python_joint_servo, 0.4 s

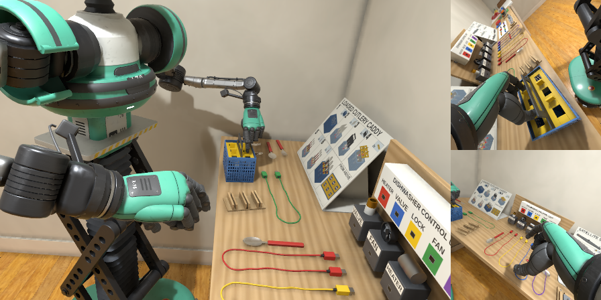R joints 71 97 -82 117 146 -38 -51, 398 -271 270, 6 48 -87, 73 57 37, 46, tips 15 5 125, 15 89 126, 6 43 74, -10 40 66, -22 39 59. L joints -36 45 33 117 87 -79 -66, 283 368 111, 1 0 -100, -45 89 -1, 30, tips 16 -15 124, 14 -77 125, 6 -45 63, -10 -43 56, -22 -42 51. Torso joints 387. Base. Camera 608 -614 583, -34 83 -43, 91 41 7
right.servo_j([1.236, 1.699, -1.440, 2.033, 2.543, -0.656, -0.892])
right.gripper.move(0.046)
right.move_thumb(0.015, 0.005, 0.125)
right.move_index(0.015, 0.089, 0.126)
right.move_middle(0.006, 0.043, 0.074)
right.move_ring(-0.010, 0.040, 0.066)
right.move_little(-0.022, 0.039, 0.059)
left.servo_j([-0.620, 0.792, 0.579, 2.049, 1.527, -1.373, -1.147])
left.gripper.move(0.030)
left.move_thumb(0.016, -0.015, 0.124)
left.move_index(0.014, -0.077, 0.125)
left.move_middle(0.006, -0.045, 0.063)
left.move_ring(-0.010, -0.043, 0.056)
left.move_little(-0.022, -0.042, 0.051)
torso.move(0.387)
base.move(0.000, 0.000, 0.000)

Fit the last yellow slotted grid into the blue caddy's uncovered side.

right.gripper.move(0.047)
right.move_little(-0.021, 0.040, 0.059)
left.servo_j([-0.620, 0.791, 0.579, 2.048, 1.527, -1.372, -1.148])
left.gripper.move(0.034)
left.move_thumb(0.015, -0.012, 0.124)
left.move_index(0.014, -0.081, 0.125)
left.move_little(-0.021, -0.042, 0.051)
